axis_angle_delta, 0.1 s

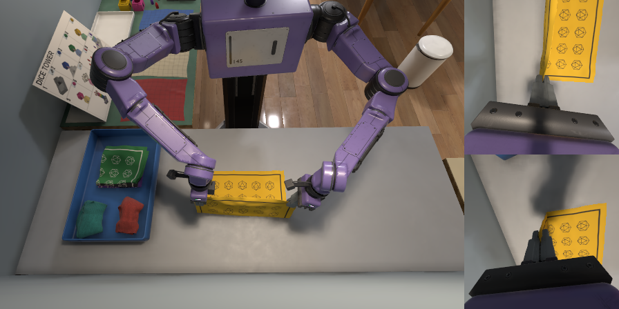R 566 -233 930, 19 -14 -97, -97 11 -21, 6. L 606 74 943, 8 -35 -93, -96 22 -17, 2. Base. Camera 783 -132 1757, -42 3 -91, 9 100 -1

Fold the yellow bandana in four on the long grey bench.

right position: -2.8 0.3 -1.3; rotation: 0.31 -0.93 0.22 2.4; gripper: 0.5
left position: -3.3 0.2 -1.3; rotation: 0.04 -0.47 -0.88 4.6; gripper: 0.0
base: 0.0 0.0 0.0
